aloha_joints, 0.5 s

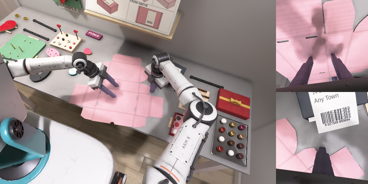R joints 78 22 -95 62 -95 77 -106, 571 -161 812, 0 0 -100, -55 -84 0, 0. L joints 57 36 -75 93 -101 56 -29, 487 33 819, 11 -54 -83, 98 20 0, 58. Torso joints 375. Base. Camera 90 -191 1601, 48 11 -87, 34 -94 7
[1.001, 0.626, -1.313, 1.630, -1.760, 0.979, -0.503, 0.45, 1.368, 0.381, -1.651, 1.079, -1.665, 1.346, -1.844, 0.00, 0.375, 0.000, 0.000, 0.000]

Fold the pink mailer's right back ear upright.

[0.992, 0.618, -1.327, 1.612, -1.777, 0.977, -0.506, 0.45, 1.308, 0.477, -1.485, 1.016, -1.433, 1.324, -2.080, 0.00, 0.374, 0.000, 0.000, 0.001]
